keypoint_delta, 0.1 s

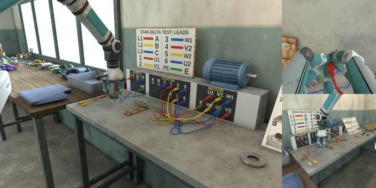R -139 335 1004, 0 100 0, 3 0 100, 8, tips 0 -9 141, 11 -3 145, 10 10 143, -9 9 143, -9 -3 145. Camera 403, 0 31 95, 100 1 0

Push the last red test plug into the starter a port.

R499495497505500503503500494t500513490i469510473m483480480r517480480l532510472
